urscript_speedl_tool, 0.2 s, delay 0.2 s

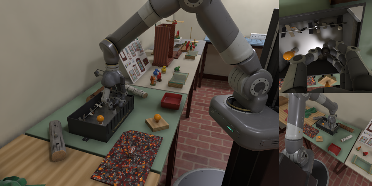R -118 470 874, 0 100 1, 51 0 86, 25, tips 0 -25 176, 30 17 178, 0 24 176, -30 17 178. Base. Camera 528, 1 43 90, 100 -2 0

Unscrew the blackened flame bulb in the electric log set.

speedl(in_tool([0.002, 0.002, -0.001, 0.03, 0.00, -1.97]), a=5)
rq_move(237)
set_thumb([0.000, 0.000, 0.000])
set_index([0.000, 0.000, 0.000])
set_middle([0.000, 0.000, 0.000])
set_ring([0.000, 0.000, 0.000])
set_base([0.000, 0.000, 0.00])
